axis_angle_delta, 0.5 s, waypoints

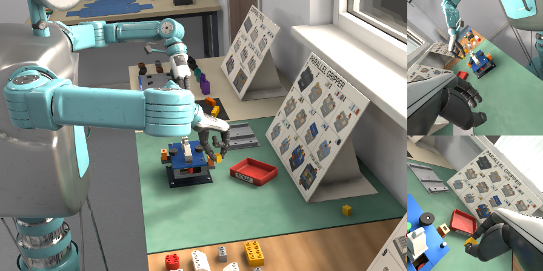R 497 -70 103, 5 1 -100, 98 21 5, 0, tips 15 37 124, 16 60 125, 6 44 63. L 450 302 132, 0 1 -100, -19 98 1, 20, tips 15 -29 124, 24 -64 126, 6 -65 125. Base. Camera 301 -1359 773, 11 90 -42, 99 -15 -6

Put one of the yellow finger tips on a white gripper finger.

right position: 0.0 1.6 2.0; rotation: 0.03 -0.01 1.00 21.3; gripper: 0.0; thumb: 0.2 1.5 -0.6; index: 0.2 -1.5 -0.5; middle: 0.0 0.1 -0.1
left position: 0.0 0.0 0.0; gripper: 2.1; thumb: 0.0 0.0 0.0; index: 0.0 0.0 0.0; middle: 0.0 0.0 0.0
base: 0.0 0.0 0.0
